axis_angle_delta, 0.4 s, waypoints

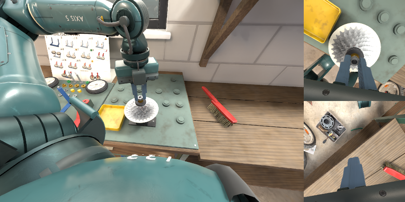R 361 -268 194, 0 0 -100, 0 100 0, 0. L 292 221 157, 0 0 -100, 73 -68 0, 16. Base. Head 33 45. Camera 98 44 392, 59 39 -71, 55 -84 0

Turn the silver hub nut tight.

right position: 0.0 0.0 0.0
left position: 0.0 0.1 0.0; rotation: 0.00 0.00 -1.00 56.4; gripper: 0.7
base: 0.0 0.0 0.0
head: -0.1 0.0
